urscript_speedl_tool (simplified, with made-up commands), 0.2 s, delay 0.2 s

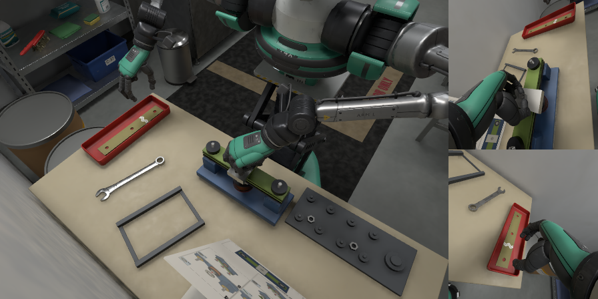R -273 589 669, 1 100 0, -75 1 -67, 54, tips 15 12 125, 24 81 125, 7 81 125, -10 40 66, -22 39 60. L 32 587 385, 1 100 -1, 100 -1 0, 5, tips 18 -32 107, 18 -60 108, 7 -44 65, -10 -41 57, -21 -40 52. Base. Camera 1542, -2 80 60, 100 3 0

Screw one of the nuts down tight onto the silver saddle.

right: speedl(in_tool([0.000, 0.000, 0.000, 0.00, 0.00, 0.00]), a=5)
right: rq_move(112)
right: set_thumb([0.000, 0.000, 0.000])
right: set_index([0.000, 0.000, 0.000])
right: set_middle([0.000, 0.000, 0.000])
right: set_ring([0.000, 0.000, 0.000])
right: set_little([0.000, 0.000, 0.000])
left: speedl(in_tool([0.005, -0.002, 0.000, -0.01, -0.02, 1.85]), a=5)
left: rq_move(255)
left: set_thumb([0.000, 0.000, 0.000])
left: set_index([0.000, 0.000, 0.000])
left: set_middle([0.000, 0.000, 0.000])
left: set_ring([-0.004, -0.007, -0.005])
left: set_little([-0.003, -0.008, -0.008])
set_base([0.000, 0.000, 0.00])
